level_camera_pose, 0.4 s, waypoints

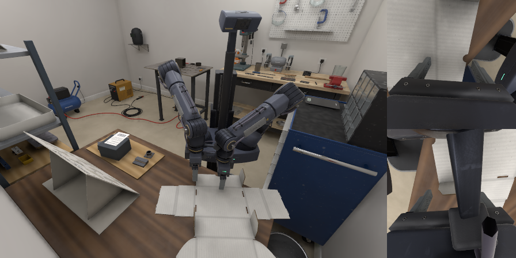R 15 573 560, 0 100 0, -3 0 -100, 90. L 132 616 555, 0 100 5, 3 -5 100, 92. Base. Camera 640, 1 53 85, 100 -1 0
R504643390500600500497500400090 L533654389500600505503495600092 B500500500

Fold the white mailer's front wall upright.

R504650387500600500497500400090 L533658389
